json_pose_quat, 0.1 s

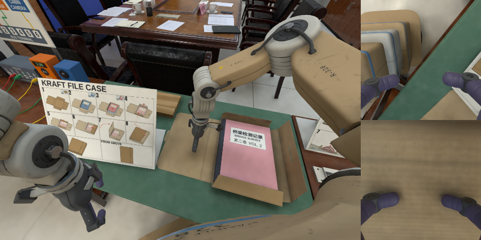R 398 -237 3, 0 0 -100, -78 63 0, 50, tips 0 -34 132, 0 32 133. L 259 105 159, -1 -2 -100, 100 -1 -1, 52, tips 0 34 133, 0 -34 133. Base. Head -23 49. Camera 94 -30 561, 61 -26 -75, -39 -92 0
{"right": {"position": [0.398, -0.237, 0.003], "rotation": [0.001, -0.433, 0.902, 0.000], "gripper": 0.050, "thumb": [0.000, -0.034, 0.132], "index": [0.000, 0.032, 0.133]}, "left": {"position": [0.259, 0.105, 0.159], "rotation": [0.006, 0.710, 0.704, -0.010], "gripper": 0.052, "thumb": [0.000, 0.034, 0.133], "index": [0.000, -0.034, 0.133]}, "base": [0.000, 0.000, 0.000], "head": [-0.401, 0.848]}

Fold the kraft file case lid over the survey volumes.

{"right": {"position": [0.401, -0.236, 0.009], "rotation": [-0.001, -0.434, 0.901, -0.002], "gripper": 0.057, "thumb": [0.000, -0.035, 0.132], "index": [0.000, 0.038, 0.136]}, "left": {"position": [0.259, 0.104, 0.159], "rotation": [0.005, 0.710, 0.704, -0.009], "thumb": [0.000, 0.035, 0.133]}}
